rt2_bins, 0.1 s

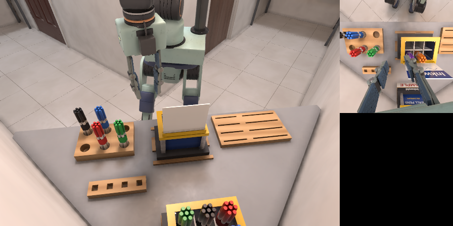R 477 2 274, 0 0 -100, -50 87 0, 44. Base. Camera 887 119 625, -68 -9 -73, -13 99 0

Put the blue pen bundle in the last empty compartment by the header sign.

0 126 116 123 128 128 115 174 128 128 128
